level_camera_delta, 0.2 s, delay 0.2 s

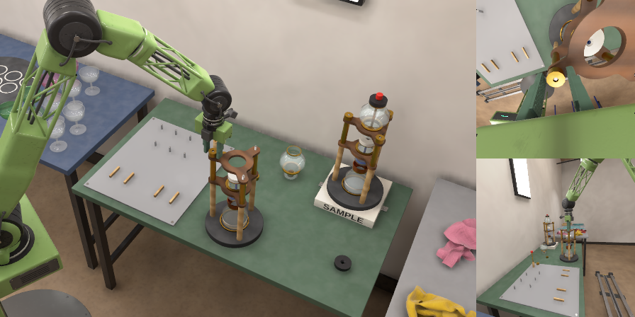R -37 1237 1302, 0 100 1, 84 1 -54, 38. Base. Camera 1556, 2 69 72, 100 -4 0

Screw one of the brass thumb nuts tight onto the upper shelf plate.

R500500500500424499500 B500500500
